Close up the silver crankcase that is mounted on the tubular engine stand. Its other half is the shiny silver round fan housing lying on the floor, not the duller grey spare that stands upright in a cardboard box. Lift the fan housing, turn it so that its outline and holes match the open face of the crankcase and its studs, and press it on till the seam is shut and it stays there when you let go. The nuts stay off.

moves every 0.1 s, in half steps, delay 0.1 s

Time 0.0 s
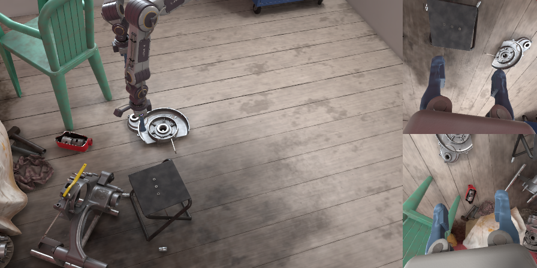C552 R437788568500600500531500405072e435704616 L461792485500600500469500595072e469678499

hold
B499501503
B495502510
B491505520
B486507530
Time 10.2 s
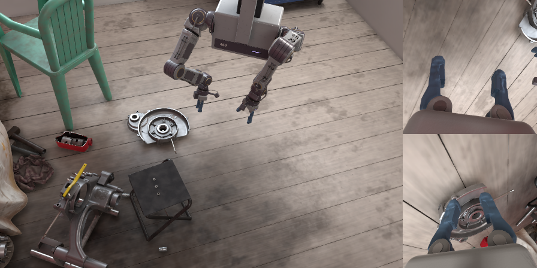C552 R524906606485591462517464408030e491817591 L575855553473596488448496586072e598743545

R452536559472568496500 L367432571489540513500e475476533
R457534551472568496500 L366430569489540513500e475484526
R461534542472568494500 L364430569489542513500e476494520
R463534534472568496500 L364430567489542513500e471498523
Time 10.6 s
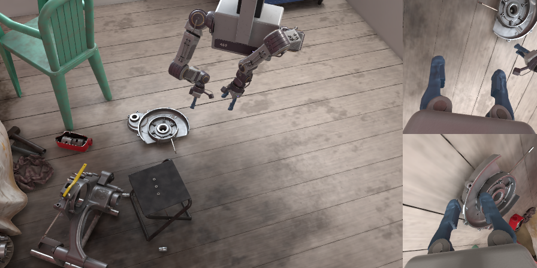C552 R515912616471585457480450416030e496826600 L553843564465593489470500595072e594739551

R466534522474568496500 L366430569489540513500e466504522
R471532515474566496500 L370432566489538513500e462504530
R478526509478556495500 L389442559491534513500e467506524
R484520504483544496500 L412456546494526510500e475514514
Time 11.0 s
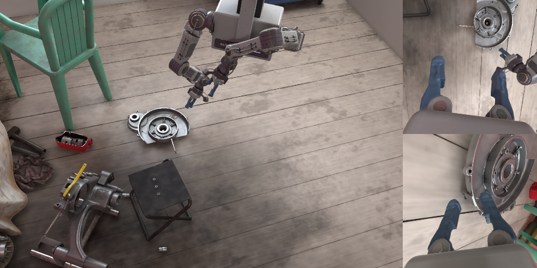C552 R509919620455579459447439442030e496831615 L528831576456589493495506600072e587739556

R492512500489528498500 L447472527497516505500e484514504
L476486512499508502500
hold
hold
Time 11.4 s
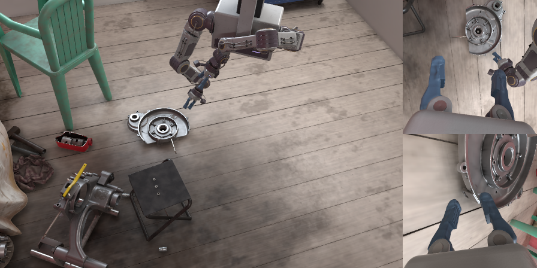C552 R508920620450577461440437452030e496832618 L522827580453588495502507600072e585741557

hold
hold
R495514489
R491528478500500498500
R483542471
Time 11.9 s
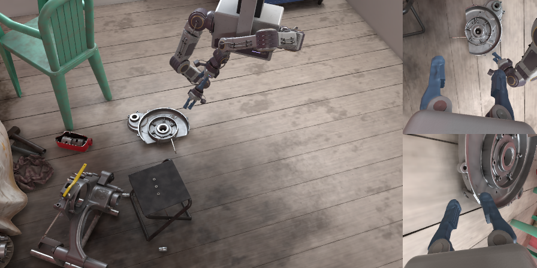C552 R508921620450577461440437452030e496832619 L522827580453588495502507600072e585741556

R478548468500502498500
R472550470
R471550472502502500495
R472546476502500500500
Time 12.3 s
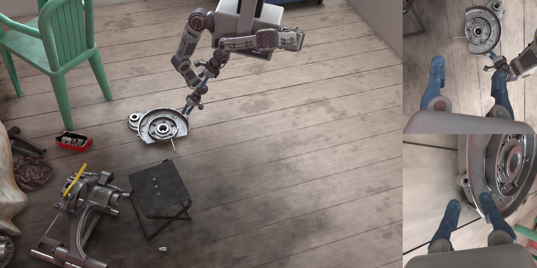C552 R504929614450577461439437452030e500833623 L522827580453588495502507600072e585741556

R475540481
R480532486
R485524489
hold
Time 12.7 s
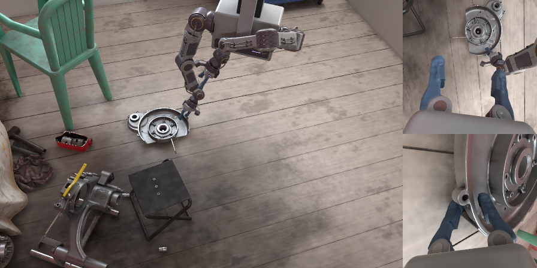C552 R500936610450578461439437452025e504834624 L522827580453588495502507600072e585741556

hold
hold
R498500499500500500475
hold
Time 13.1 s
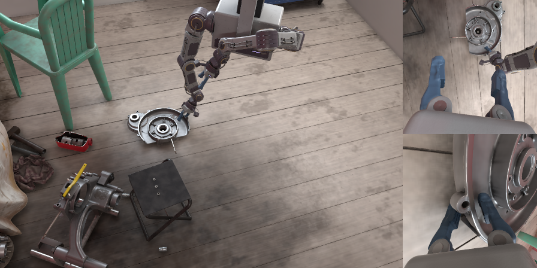C552 R499937610451578461439437452025e506835625 L522827580453588495502507600072e585741556

hold
R500500500
hold
hold
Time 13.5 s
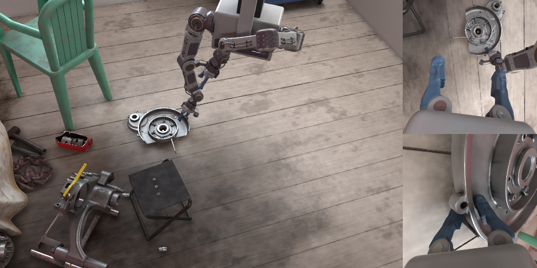C552 R499937610451578461439437452010e505835625 L522827580453588495502507600072e585741556

hold
hold
hold
hold
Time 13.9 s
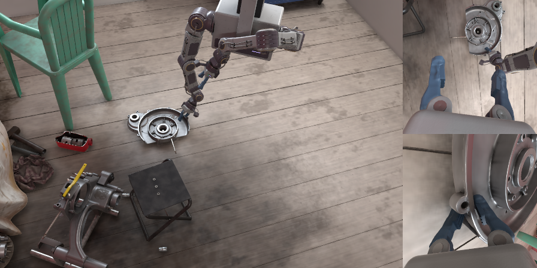C552 R499937610450577461440436452009e506835625 L522827580453588495502507600072e585741556

hold
hold
R500488500508500492500
R498472499516500488500
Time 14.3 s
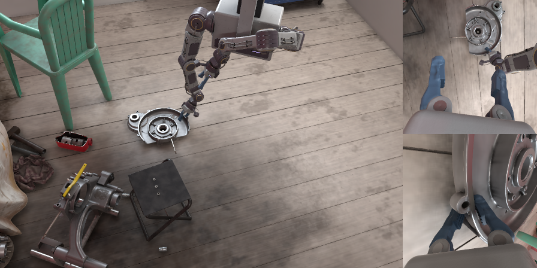C552 R499937610449577461440436452008e507835625 L522827580453588495502507600072e585741556

R494450493526502481500 L498500500
R491432488535502475500
R487420480541502472500
R483416473540502470500
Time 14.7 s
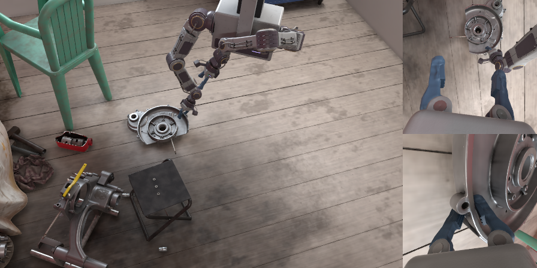C552 R498929609456586473435449444008e491829620 L522827580453588495502507600072e585741557

R478412466538500468500
R470408462533500465500
R463402455526504461500
R453398448519510458500
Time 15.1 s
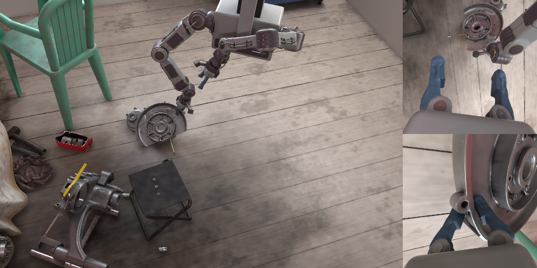C552 R496914604473596494428475435008e472816621 L522827580453588495502507600072e585741557

R444398446513516458500
R436402445507520461500
R426406450501524463500
R421410455499524463500
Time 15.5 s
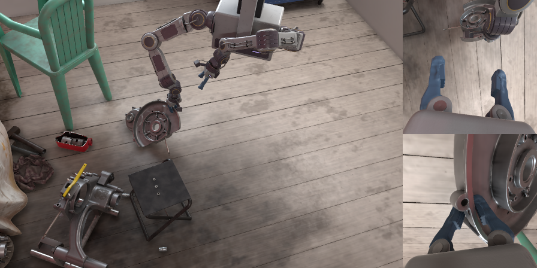C552 R488898595498600502420500441008e461801623 L522827580453588495502507600072e585741557

R415416463496526464500
R412422466494528466500
R407428471491530469500
R404432476491532471500
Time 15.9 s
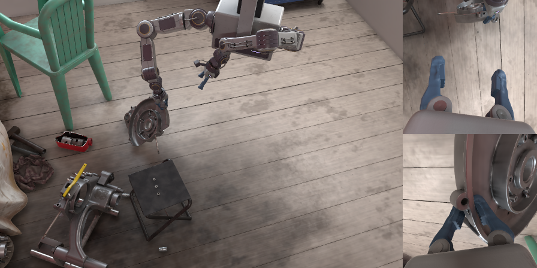C552 R475885588523597499415519452008e456789628 L522827580453588495502507600072e585741557

R399436483489532472500
R397436490489532472500
R401434497491532471500
R408426503491532471500
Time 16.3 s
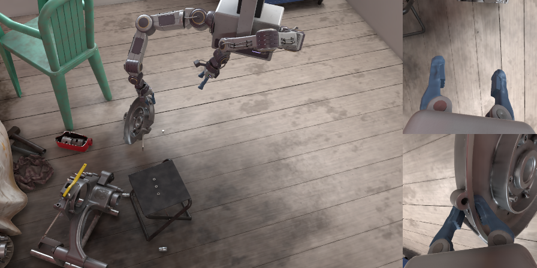C552 R459874585542590487414535464008e455784630 L522827580453588495502507600072e585741557

R422418510494532473500
R432402516496530474500
R443396522496528474500
R453396526495528472500
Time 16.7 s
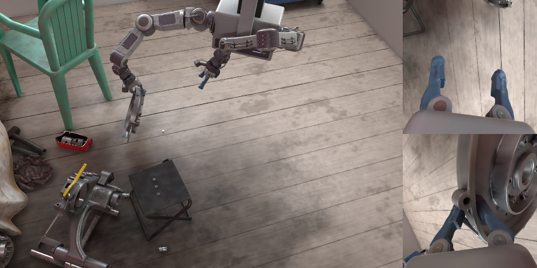C552 R448861588557578475418552478007e454783628 L522827580453588495502507600072e585741557

R463406527495526470500e498478464
R471416523495524472500e498472464
R472422519496522476500
R469430516497520480500
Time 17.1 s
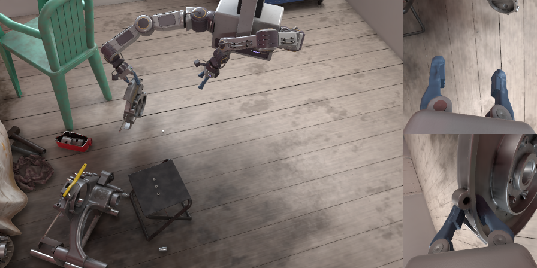C552 R444846592566565462427567488007e454780624 L522827580453588495502507600072e585741557

R472446513499514486500
R480466509500508492500
hold
hold
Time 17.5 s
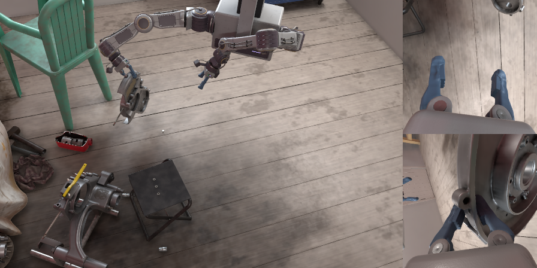C552 R440839594567559456431572493007e454776622 L522827580453588495502507600072e585741557

hold
hold
hold
hold
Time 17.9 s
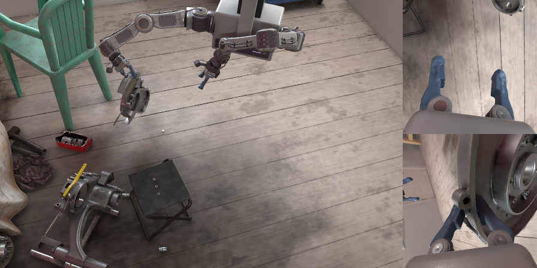C552 R440839594568559456432573493007e454776622 L522827580453588495502507600072e585741557

R494494499
R493496497
hold
hold
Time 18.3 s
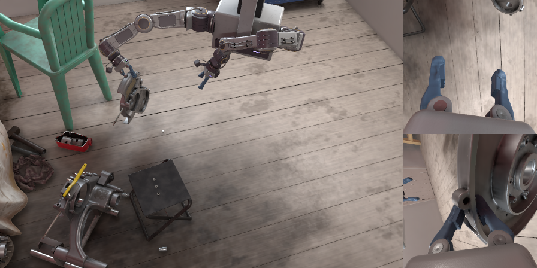C552 R440839594568559456432573493007e454776622 L522827580453588495502507600072e585741557

hold
hold
B502499500
B507498500
B515495499
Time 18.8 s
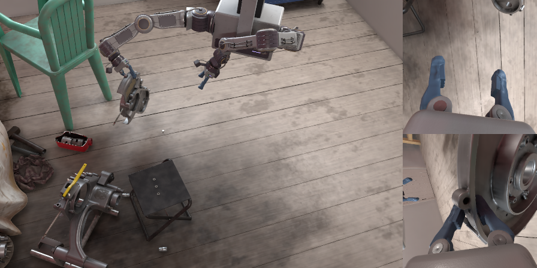C552 R439839594568559456432573493007e453776621 L522827580453588495502507600072e585741556

B524493499
B532490499
B539488499
B546485498
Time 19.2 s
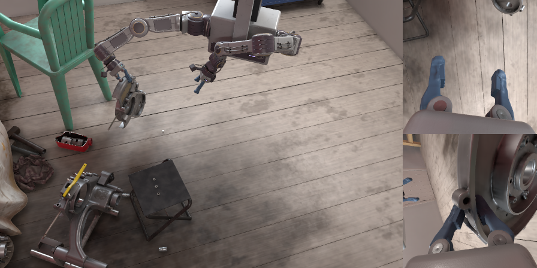C552 R432839582568559456432573493007e446776610 L514827568453588495503507600072e577741545

R494492499 B552484498
B557482498
B561481498
B564480498
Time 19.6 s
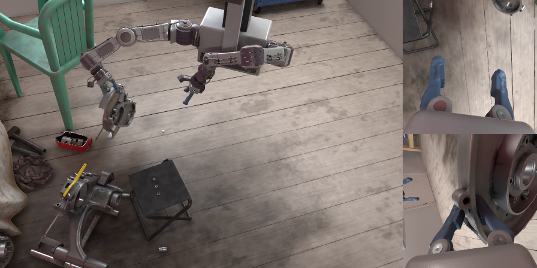C552 R420839566567559456432573494007e436776596 L503827551453588495503507600072e566741530

B567479498
B568478498
B569478498
B569478498
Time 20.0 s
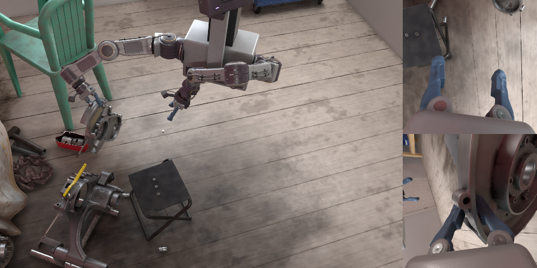C552 R403839541567559455432573494007e420776572 L485827526453588495504507600072e550741505

B567479498
B565480498
B561481498
B557482498
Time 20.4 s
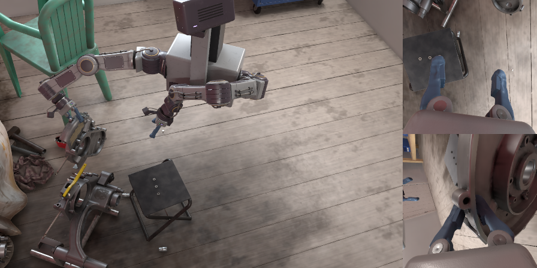C552 R386839517567559454432573494007e403776548 L468827502453588496504507600072e532741480

B552483498
B546485498
B540488498
B533490499
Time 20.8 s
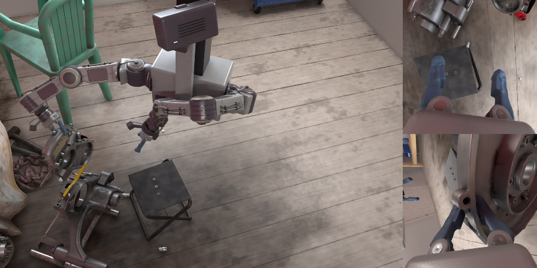C552 R373839499566559454431573494007e389776529 L455827483453588496505507600072e519741461

B525492499
R501496504501500498500 B516495500
B508498500
hold
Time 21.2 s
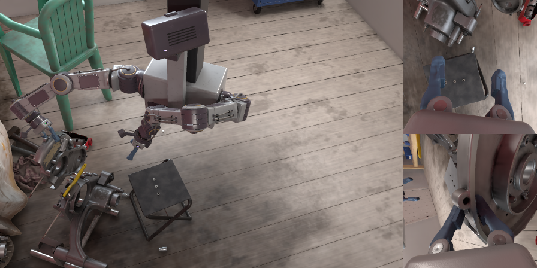C552 R367839491567559454432573494007e383776520 L449827475453588496505507600072e512741451

hold
hold
hold
hold
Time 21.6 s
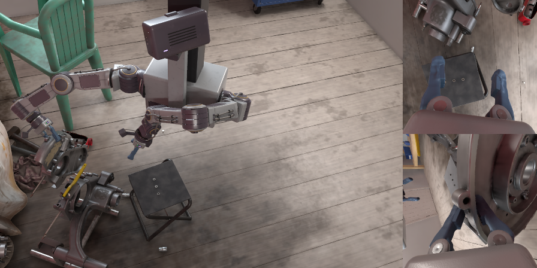C552 R368839492567559454432573495007e382776519 L450827476453588496505507600072e512741451

hold
hold
hold
R492482477e499486496
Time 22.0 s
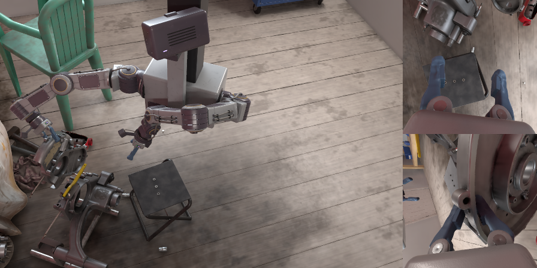C552 R368839492567559454432573495007e382776519 L450827476453588496505507600072e512741450

R490470449498500500500e500480490
R486454415e500474475
R486444390492500500500
R492440379491500498500
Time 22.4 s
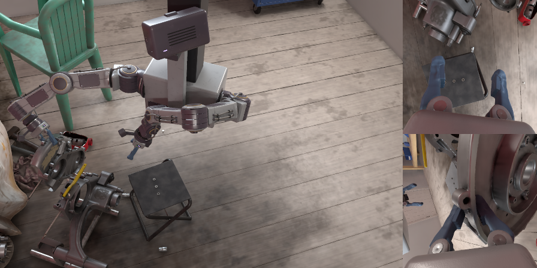C552 R367835483566559454432573495007e382774517 L450827476453588496505507600072e512741450

R499438375491498498500
R512440376492498500500
R523446379492498500500
R532456402492500500500
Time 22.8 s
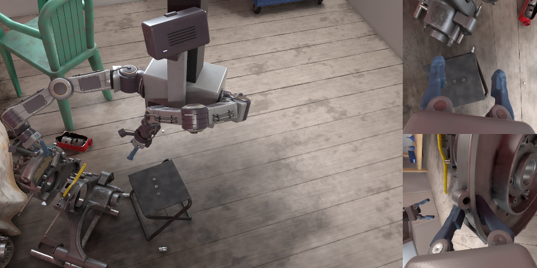C552 R368826463567558453432572492007e384771507 L450827476453588496505507600072e512741450

R539468429493500497500e504492493
R538480460e497496513
R529486483e495498522
R517488494e493500522
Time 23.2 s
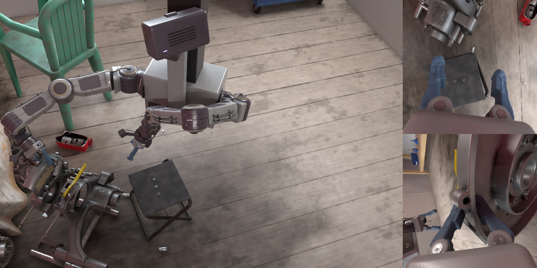C552 R374823451567556451432572490007e385770503 L450827475453588496505507600072e512741450

hold
hold
hold
R498492499
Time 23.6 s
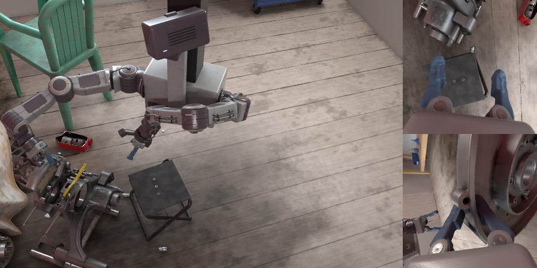C552 R376822450567556451432573489007e385771506 L450827476453588496505507600072e512741450

hold
hold
R496492501498500500500
hold
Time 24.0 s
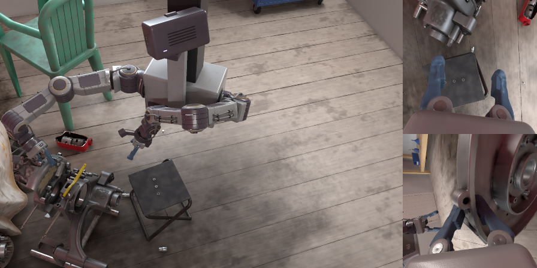C552 R376822450567556451432573489007e385771506 L450827476453588496505507600072e512741450

hold
hold
hold
R498492499
hold
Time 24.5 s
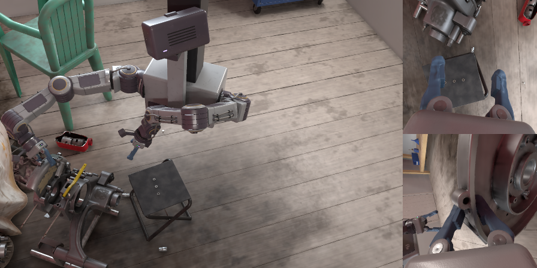C552 R376822451567556451432572489007e384771506 L450827476453588496505507600072e512741450

R501492496498500499500
R505492497e495502515
R507492496e494502520
R506490499e494498520
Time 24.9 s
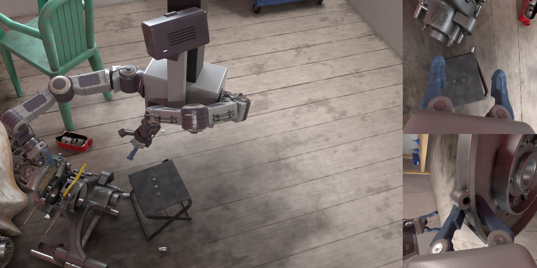C552 R377822450567555451432572488007e384771507 L450827476453588496505507600072e512741450

R502490500e496498517
R500490498e495498515
R500492498e495498515
R500492498e495498515
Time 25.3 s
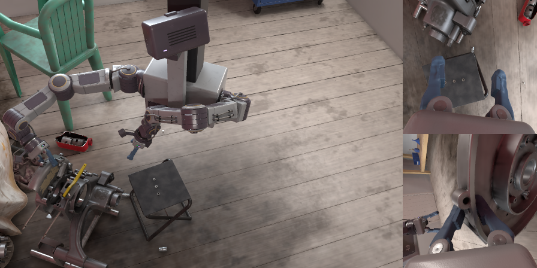C552 R378822450567555451432572489007e384772509 L450827476453588496505507600072e511741450

R501492498e495496515
R501492498e497498515
R503492497500500498500e497498513
R503492497e496498511
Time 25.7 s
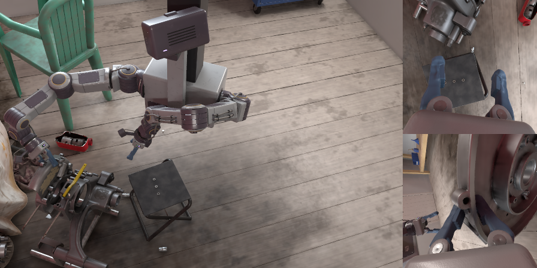C552 R379822450567556451431572489007e383772512 L449827476453588496505507600072e511741450

R503492497
hold
hold
hold
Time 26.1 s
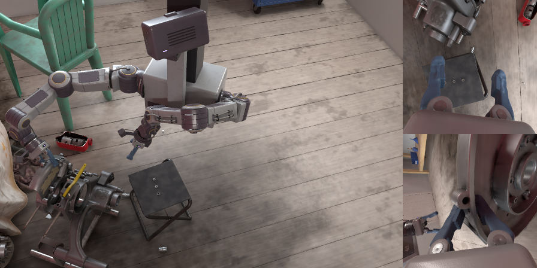C552 R379822450567556451431572488007e383771513 L449827476453588496505507600072e512741450

R498492500
R494490501
R495490503
Re499494506
R496492501
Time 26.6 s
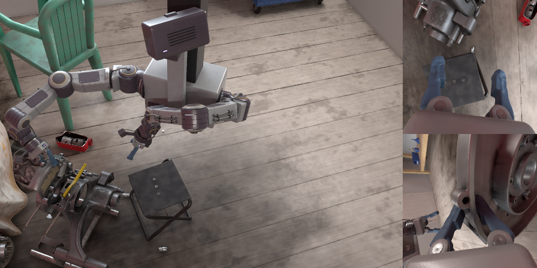C552 R379822450567555451432572488007e383771513 L450827476453588496505507600072e512741450

hold
R498492499
R500492498
R501492496
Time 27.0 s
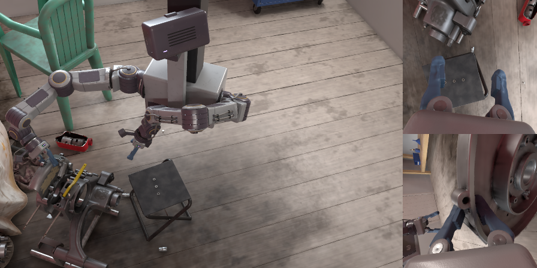C552 R379822450567555451432573489007e383771514 L450827476453588496505507600072e512741450

R503492495
hold
hold
hold
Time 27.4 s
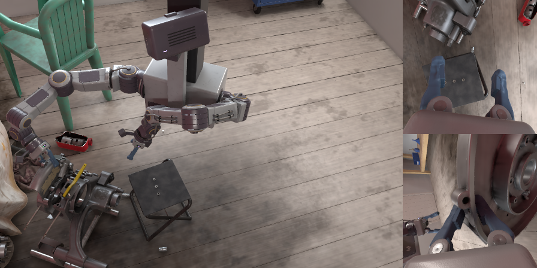C552 R380822449567555451432572489007e383771514 L450827476453588496505507600072e512741450

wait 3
R498492499
R498490499
hold
hold
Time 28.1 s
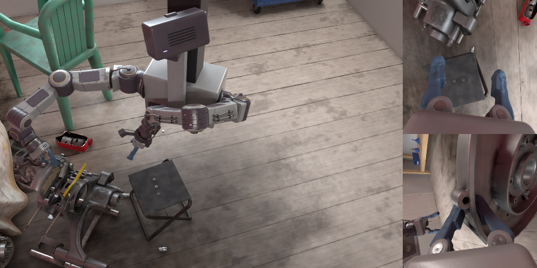C552 R380822449567556451432572489007e383771515 L450827476453588496505507600072e512741450

R500490498
R503490495
R509490494
R515490492
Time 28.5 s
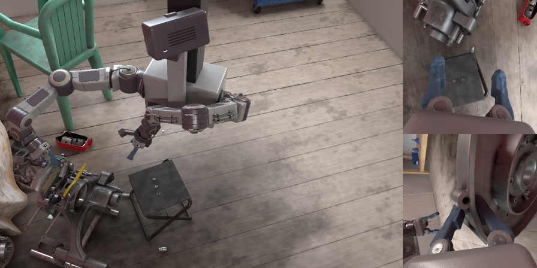C552 R380822449567556451431572489007e383771515 L450827476453588496505507600072e512741450

R517492492
R517490492
R513490493
R509490494
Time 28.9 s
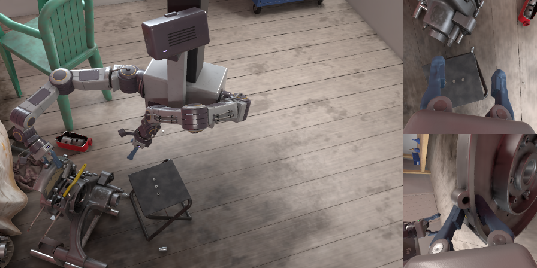C552 R384822448567555451432573489007e382773518 L450827476453588496505507600072e512741450

hold
hold
hold
hold
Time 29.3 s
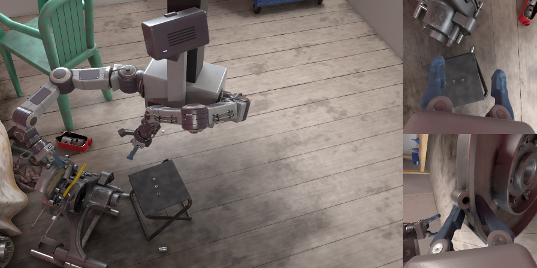C552 R385822448567556451432572489007e382773519 L450827476453588496505507600072e512741450

R501496496500500498521
hold
hold
hold
hold
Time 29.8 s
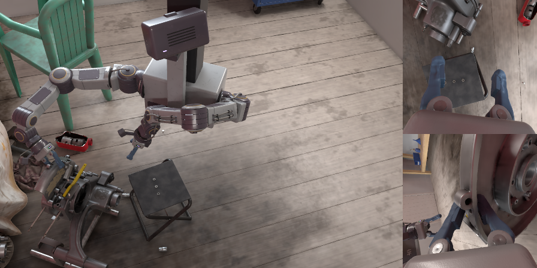C552 R385821447567555451432573488016e382773520 L449827476453588496505507600072e512741450

hold
hold
hold
R493496506 L492504492500500502460
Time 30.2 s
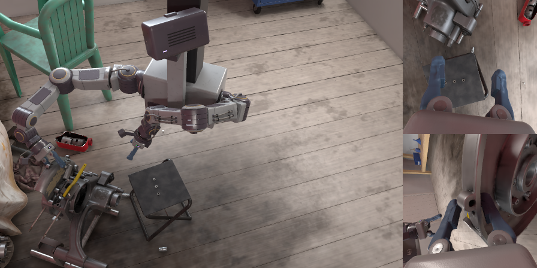C552 R385821447568555451432573488028e382773520 L449827476453588496505507600072e512741450

R481486515 L480512476501500506460
R461472528 L466524459502502510460e504544466
R442462541500500502500e503458468 L449534442503502514500e506562455
R430480535497502505472e504460466 L438542430504504518460e506572455
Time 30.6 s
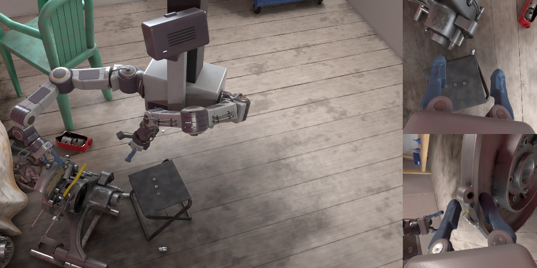C552 R383819449567555451432573489028e382772519 L447829473451587497505507600065e512743449

R434524518496502509500e504484466 L433544426505504521460e508580457
R448572498496502509500e504520466 L431546426506504523460e510586463
R468602485498502509500e506548464 L430546428506504525460e506588472
R480614476498504509500e508564465 L428544429505504528500e500586484
